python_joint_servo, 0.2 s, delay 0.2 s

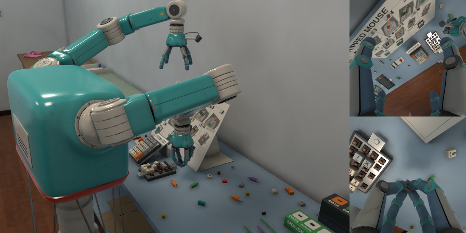R joints 101 32 -107 103 -84 57 6, 400 -73 79, 1 -1 -100, -17 -99 0, 10, tips 0 -12 123, 12 0 123, 0 11 123, -11 0 123. L joints 111 39 -73 65 -71 107 -37, 513 128 405, 0 0 -100, 0 -100 0, 126, tips 0 73 123, 73 0 123, 0 -73 123, -73 0 123. Torso joints 436. Base. Camera -262 -961 702, 54 76 -37, 82 -57 1
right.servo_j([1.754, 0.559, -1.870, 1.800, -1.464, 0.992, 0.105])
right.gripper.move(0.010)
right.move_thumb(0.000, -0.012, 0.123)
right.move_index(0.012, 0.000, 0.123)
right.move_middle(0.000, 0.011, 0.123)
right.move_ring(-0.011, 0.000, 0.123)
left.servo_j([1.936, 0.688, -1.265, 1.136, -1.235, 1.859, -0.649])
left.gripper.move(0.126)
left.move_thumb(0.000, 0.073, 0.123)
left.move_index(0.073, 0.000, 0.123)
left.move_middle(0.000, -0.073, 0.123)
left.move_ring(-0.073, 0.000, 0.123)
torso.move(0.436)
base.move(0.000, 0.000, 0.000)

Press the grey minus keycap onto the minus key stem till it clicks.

right.servo_j([1.773, 0.388, -1.816, 1.739, -1.455, 1.025, 0.149])
right.gripper.move(0.000)
right.move_thumb(0.000, -0.006, 0.119)
right.move_index(0.001, 0.000, 0.117)
right.move_middle(0.000, 0.001, 0.118)
right.move_ring(0.000, 0.000, 0.118)
left.servo_j([1.937, 0.687, -1.265, 1.135, -1.236, 1.858, -0.649])
